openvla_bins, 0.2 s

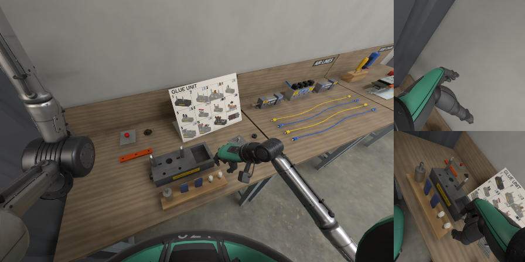R 106 144 571, 0 68 74, -79 -45 42, 19, tips 15 23 124, 15 71 125, 6 44 74, -10 41 66, -21 39 60. L -290 -354 292, 33 -56 76, 94 22 -25, 96, tips 15 12 123, 21 -106 124, 4 -106 125, -13 -107 122, -28 -104 102. Base. Head -2 47. Camera 657, 0 -68 -74

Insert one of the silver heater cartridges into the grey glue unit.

128 130 130 128 128 128 53 128 128 128 128 128 128 128 128 128 128 128 128 128 128 128 128 128 128 128 128 128 255 128 128 128 128 128 128 128 128 128 128 128 128 128 128 128 128 128 128 128 128
